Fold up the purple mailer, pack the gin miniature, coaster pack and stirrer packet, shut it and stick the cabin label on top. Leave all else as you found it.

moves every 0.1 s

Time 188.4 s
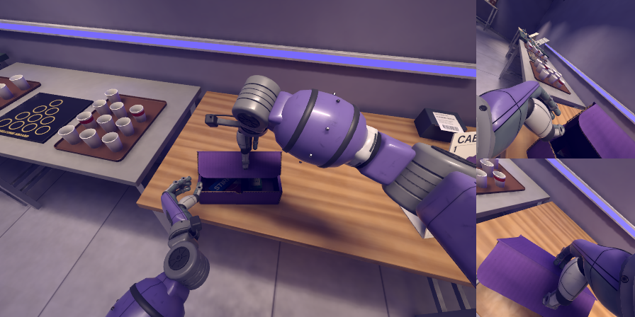C550 R503606343499598482504518598063t515508624i521586625m504586625r488586621e570566293 L466620328535529589593501463025t515476624i520436626m504436625r487436621e433607216 E500549

L462495487492517507500t500504500r500490500e429474492
L470495495494514506500t500499500i501497499m500496500e443476499
L489497499498506502500r500498500e478489501
Rt501500500 Lm500499500
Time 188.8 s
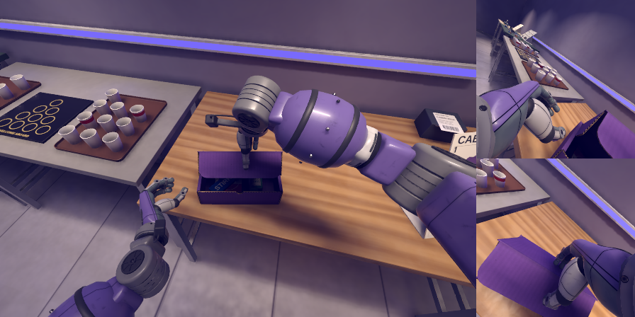C550 R504606343500598482504518598063t514507624i521586625m504586625r488586621e570566293 L457619326546537580586503449032t515477624i521430625m504430625r487429621e413600214 E500549

hold
hold
R500501498506498500500i500497500r500497500
R501502497511497500500i500492500r500491500
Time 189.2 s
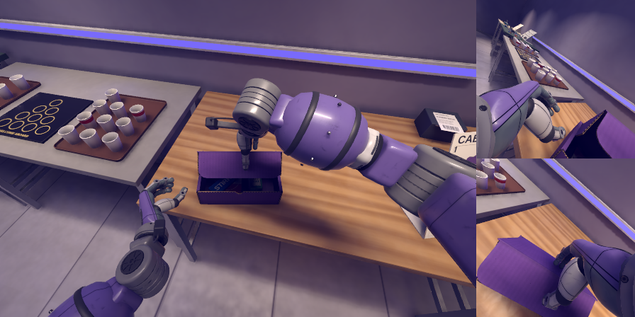C550 R504606342500599487503513599063t515507624i521584625m504586626r488585621e571566293 L457619326546537580586503449032t515477624i521430625m504430625r487430621e414600214 E500549

R501505496515497500500t500504500i500499500m500499500r500495500
R500508496518499499500t500509500i500498500m500498500
R500510496520500500500
R500510495520500500500t500508500i499497500m500496500r500498500e510512488
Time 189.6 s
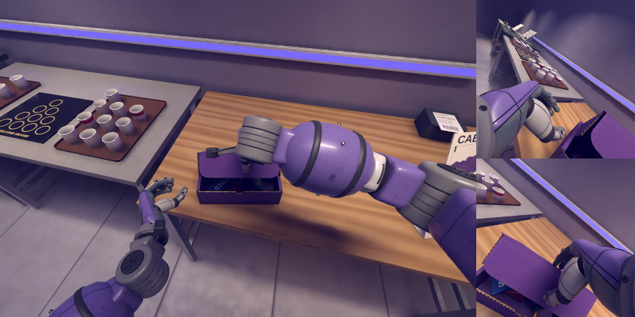C550 R504609342500599512501488599054t515514624i521582625m504584626r488581621e575571289 L457619326546537580586503449032t515477624i521430625m504430625r487430621e413600214 E500549

R501512493519500500500t500506500i500496500m500496500r500496500e509512487
R500515490518500500500t500505500i500495500m500496500e506515486
R500517488517500500500t500505499i500495499m500496499r500496500e505517485
R500518489516500500500t500505499i500494499m500496499r500499500
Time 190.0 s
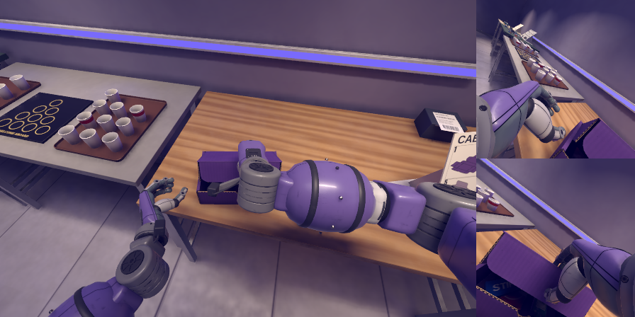C550 R504614339501593536501464593048t516517624i521580625m504580625r488577621e578576283 L457619326546537580586503449032t515477624i521430625m504430625r487430621e413600214 E500549

R500518490515500500500t500505499
R500519490515500500500t500505500r500499500 L500500500
R500517492514500500500
R500516493512500500500
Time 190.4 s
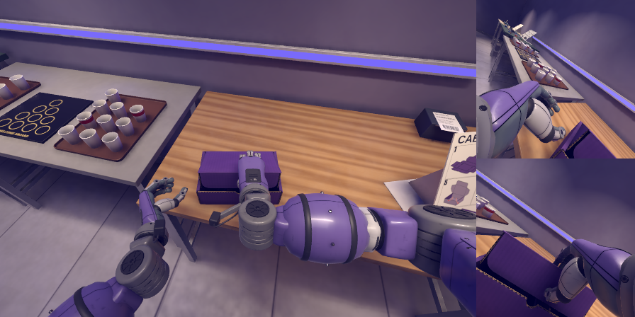C550 R504620336501584554501446584047t516518624i521579625m504580625r488577621e578582278 L457619326546537580586503449032t515477624i521430625m504430625r487430621e413600214 E500549

R500510496507500500500
R500506498503500500500
hold
Rt499505499i499494500m500497500
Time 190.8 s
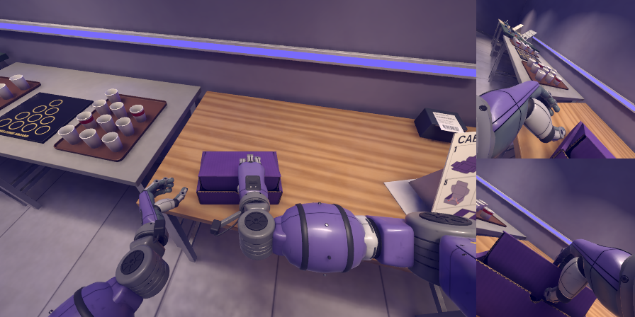C550 R504622335501581558501442581046t516518624i521579625m504580625r488577622e577585276 L457619326546537580586503449032t515477624i521430625m504430625r487430621e413600214 E500549

R499501500499500500500t500504499i500496500m500498500 L498498500500500501500
R499501497494500500500t500501500i500499500m500499500 L484490500500499508500
R499502495489500500500t500499500i500501500m500501500r500501500e501494505 L470482500500498516500
R500502495482500500500t500498501i500501500m500501500r500502500e502491508 L461476500501497520500
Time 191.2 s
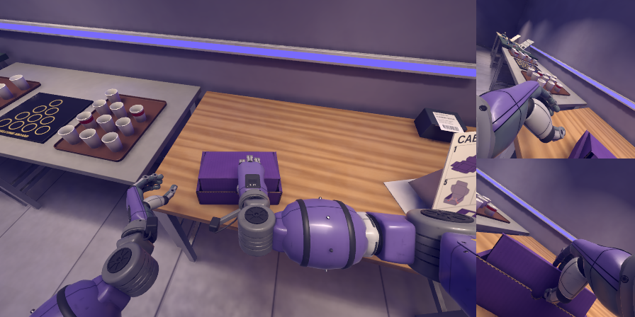C550 R504622334501587550501450587050t515516624i521581625m504582625r488578622e577584276 L449614326539543581586516451032t515477624i521430625m504430625r487430621e409597214 E500549

R500502495478500500500t500499500i500501500m500502500r500502500e501490510 L460476499501498520500
R500502493474500500500t500498500i500501500m500502500r500503500e500490510 L460476500501498521500
R500502491474500500500t500493500i500505500m500504500r500507500e498490510 L461476500502498521500
R499504492475500501500t500493500i500506500m500504500e497492509 L462476500502497520500
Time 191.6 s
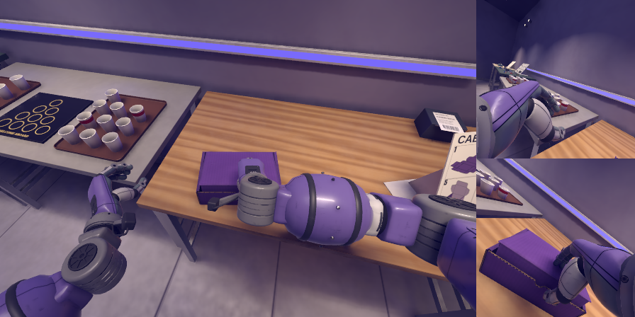C550 R504624330501598517501483598060t515512625i521585625m504588626r488583622e578580280 L432605325523551583579541454032t515477624i521430625m504430625r487430621e397588214 E500549

R499506493477500501500t500494500i500505500e496494508 L461476500501497520500
R500508496482500500500i500501500 L461476500501497520500
R500508498489500500500i500498500m500498500 L461477500502497520500e475467502
R501510498494501500500m500497500 L461477500502497521500
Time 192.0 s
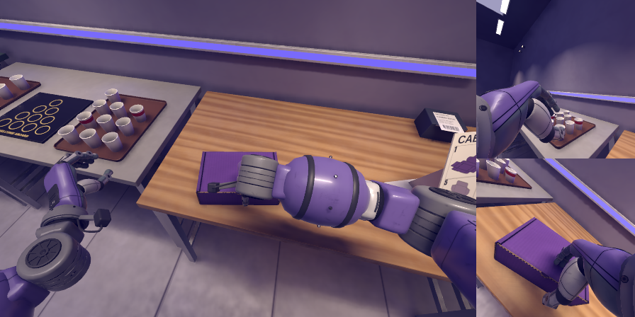C550 R503626328500600496501504600066t515508624i521587625m504591625r488586622e576578283 L415595325505553585566562457032t515477624i521430625m504430625r487430621e386575215 E500549

R501509499m500496500 L461477500501498521500
R501507499499500500500 L461478500501498520500
R501504498m500496500 L460477500501497520500e483461502
R502493498498499500500 L461478501501497520500e487465500
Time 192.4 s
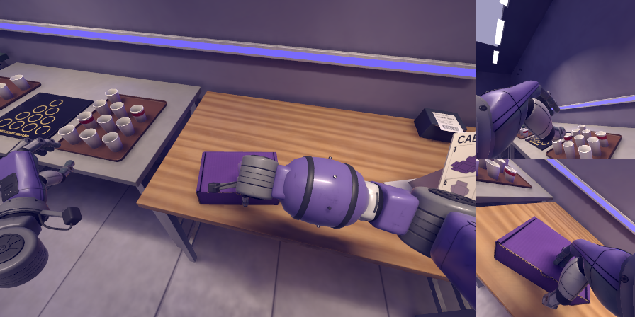C550 R504627328500600496501504600065t515508624i521587625m504589625r488586622e576578283 L398586326487551585546579460032t515477624i521430625m504430625r487430621e378560215 E500549

R506480497498496500500m500496500 L462477501502497521500e491472495
R519471494499488501500 L461478500502497521500
R533472488499480502500 L461478499501497520500
R543474485499473502500m500500501 L462477499501497520500
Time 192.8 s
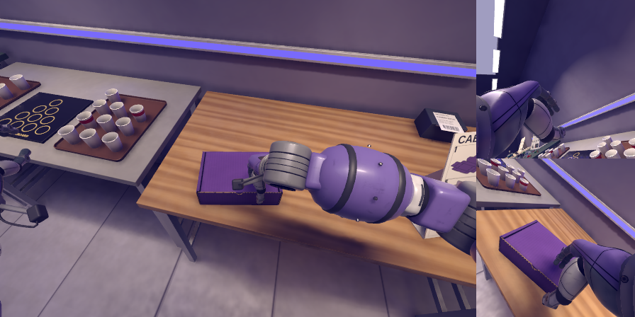C550 R513616324500600494481506598063t515508624i521586625m504586625r488586622e587572280 L382576326471543585523590463032t515477624i521430625m504430625r487430621e376552211 E500549

R547475483498470503500 L462478500502497520500e502497488
R547476483498469503500 L461479500502497520500e501496493
R548475483498469503500 L463480500501498519500e501496494
R548475483498468503500 L476487499501498512500e501499496
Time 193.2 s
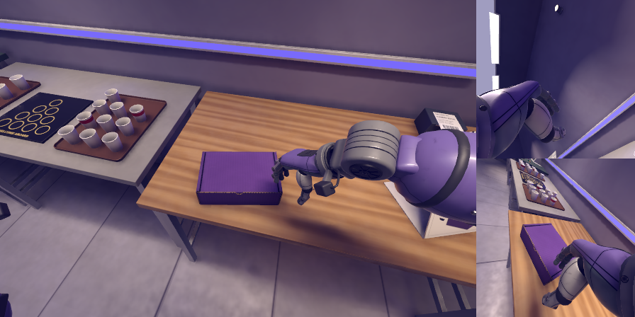C550 R532607317500600491441507581063t515508624i521586625m504586626r488586622e610556266 L366567326458531585498594465032t515477624i521430625m504430625r487430621e377550207 E500549

R547475484498470504500 L490495499e500499499
R530485490499481503500
R512493497 L500499501500500500500
R501499500
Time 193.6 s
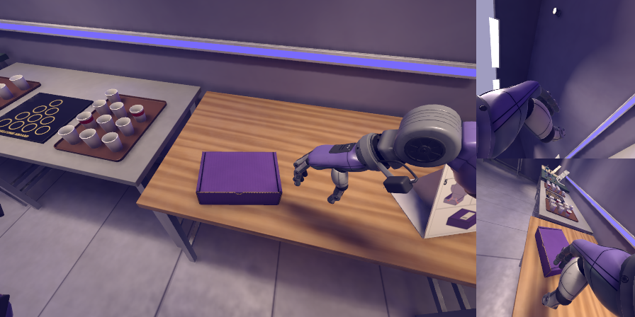C550 R542601313499600490424505565063t515508624i521586625m504586626r488586622e618546255 L365567326457530585497594465032t515477624i521430625m504430625r487430621e377550206 E500549

R500500501499500500500
hold
hold
hold
hold
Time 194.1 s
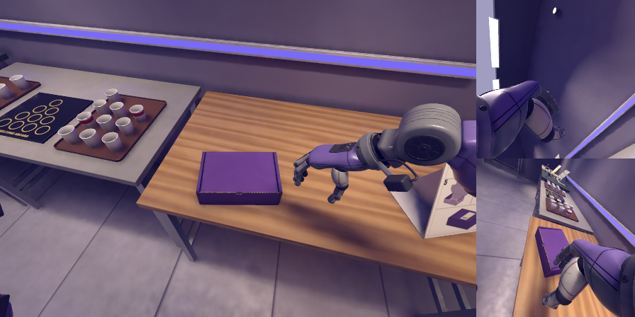C550 R542601313499599490424506565063t515508624i521586625m504586626r488586622e618546255 L365567326457530585497594465032t515477624i521430625m504430625r487430621e377550206 E500549

B501499498
B502498493
B505496485
B508493476
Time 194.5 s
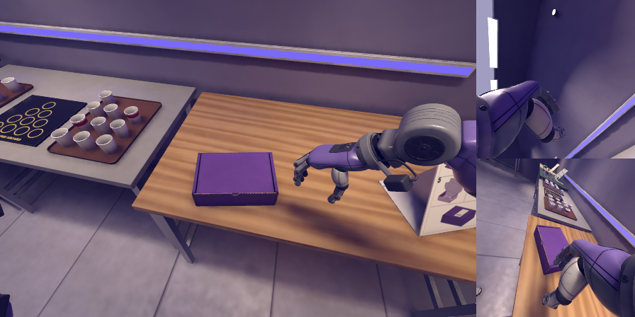C550 R542601313499599490424506565063t515508624i521586625m504586626r488586622e618546256 L365567326457530585497594465032t515477624i521430625m504430625r487430621e377550205 E500549

B512490467
B515488459
B517486452
B519483444
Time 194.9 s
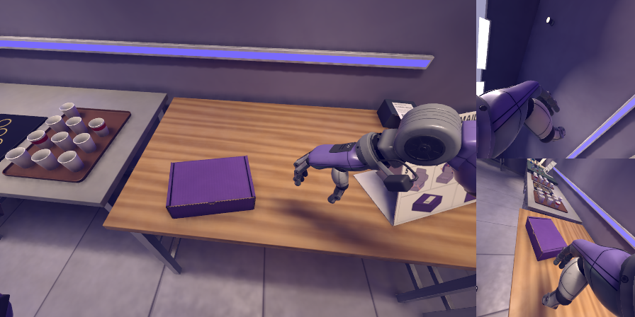C550 R542601313499599490424506565063t515508624i521586625m504586626r488586622e617546256 L365567326457530585497594465032t515477624i521430625m504430625r487430621e376550203 E500549

B521481438
B522480432
B524478427
B526476421
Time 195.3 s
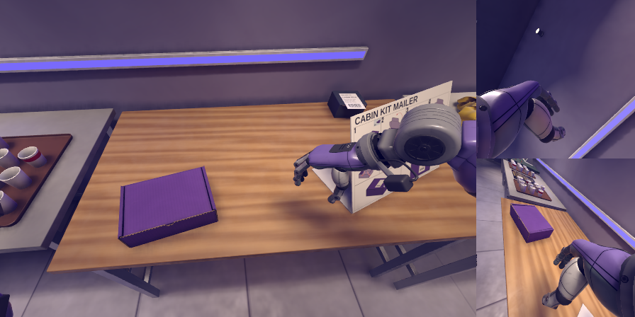C550 R542601313499599490424506565063t515508624i521586625m504586626r488586622e616546257 L365567326457530585497594465032t515477624i521430625m504430625r487430621e376550202 E500549

B528475417
B528475416
B528474415
B529473414
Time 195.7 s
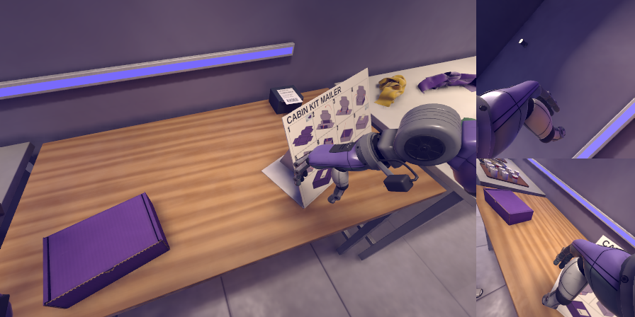C550 R542601313499599490424506565063t515508624i521586625m504586626r488586622e616546257 L365567326457530585497594465032t515477624i521430625m504430625r487430621e376550201 E500549

B529473413
B529474414
B528474413
B528474416
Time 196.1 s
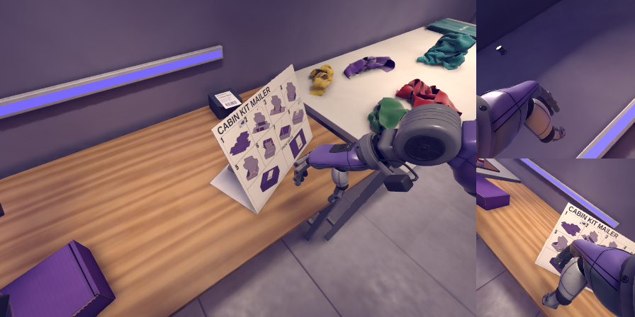C550 R542601313499599490424506565063t515508624i521586625m504586626r488586622e616546257 L365567326457530585497594465032t515477624i521430625m504430625r487430621e376550201 E500549

B527475418
B526476422
B524478428
B522480434
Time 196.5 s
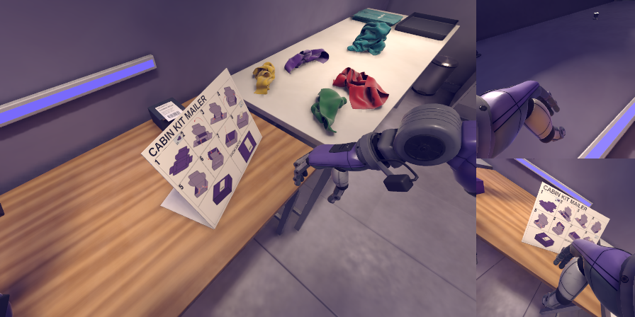C550 R542601313498599490424506565063t515508624i521586625m504586626r488586622e616546256 L365567326457530585497594465032t515477624i521430625m504430625r487430621e376550202 E500549

B521482438
B519484445
B516486453
B513489461
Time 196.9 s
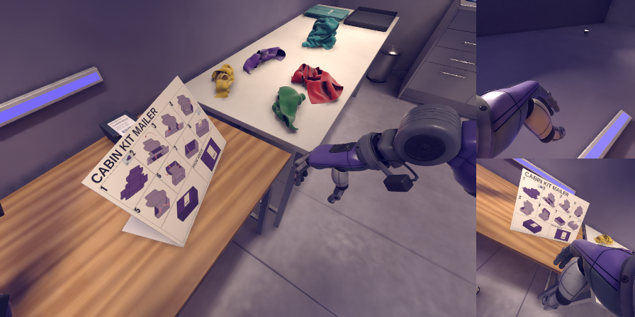C550 R542601313498599490424506565063t515508624i521586625m504586626r488586622e617546255 L365567326457531585497594465032t515477624i521430625m504430625r487430621e376550203 E500549

B511491468
B508493476
B505496485
B502498494
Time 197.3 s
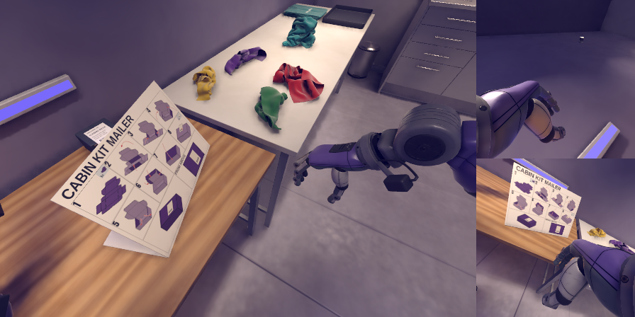C550 R542601313498599490424506565063t515508624i521586625m504586626r488586622e617546255 L365567326457531585497594465032t515477624i521430625m504430625r487430621e376550205 E500549

hold
hold
hold
hold
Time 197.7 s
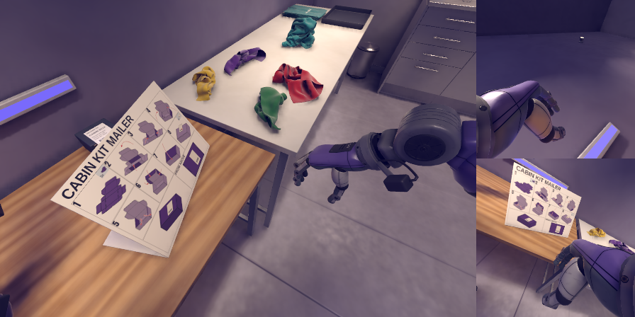C550 R542601313499599490424506565063t515508624i521586625m504586626r488586622e618546255 L365567326457530585497594465032t515477624i521430625m504430625r487430621e377550206 E500549

R500501500 L500501500
R500505499e500507500 L500505500e505516495
R500512499499500500500e500517500 L500512500499500500500e512537491
R500519499e500527501 L500520500e518553489
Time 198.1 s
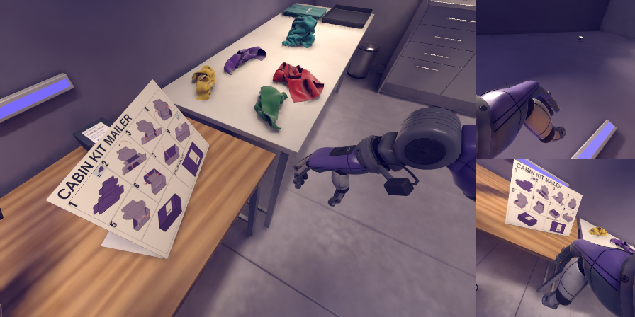C550 R542602311499599489424506565063t515508624i521586625m504586626r488586622e618546253 L365568324457531585497593464032t515477624i521430625m504430625r487430621e379554203 E500549

R500522499499500500500e501530501 L500522500e520557491
R500527499e501532501 L500527500e522560494
R500527500e501531500 L500526500500500500500e522557496
R500525500e501529500 L500524500e520551498
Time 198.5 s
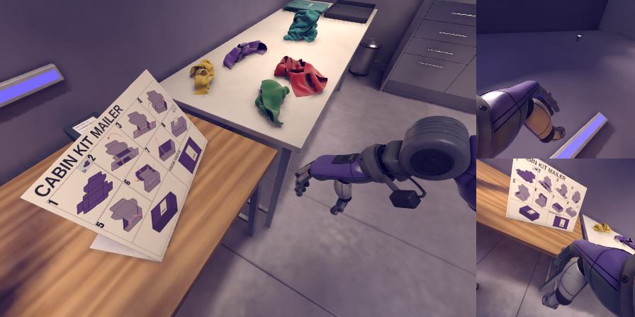C550 R542603306499599488424507565063t515508624i521586625m504586626r488586622e618549249 L365568320457532584497593463032t515477624i521430625m504430625r487430621e387567196 E500549

R500521501e501526501 L500521500e516544500
R500520501e501526501 L500521499e515541501
R500521500e501526500 L500521499e516542502
R500519500e501524500 L500518500e514538503
